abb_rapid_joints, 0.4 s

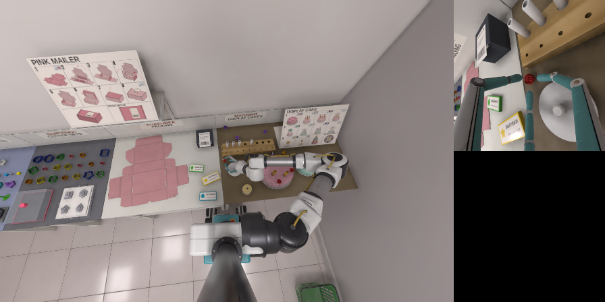R joints 76 50 -111 124 -163 37 68, 465 -20 38, 52 53 -67, -52 -43 -74, 35, tips 0 -24 199, 21 12 200, -21 13 200. Torso joints 409. Base. Camera 47 -10 1112, 42 -1 -91, -3 -100 0
MoveAbsJ [76.0,50.5,-111.3,124.3,-163.3,36.9,68.4], vmax, fine, tool0;
g_MoveTo 35.5;
Set_thumb [0.0,-23.9,199.5];
Set_index [20.8,12.1,199.7];
Set_middle [-21.0,12.6,199.9];
Set_torso [408.7];
Set_base [0.0,0.0,0.0];

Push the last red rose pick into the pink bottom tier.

MoveAbsJ [74.3,52.8,-110.6,122.7,-164.1,29.9,60.1], vmax, fine, tool0;
g_MoveTo 35.3;
Set_index [20.7,12.5,199.1];
Set_middle [-21.0,12.8,199.1];
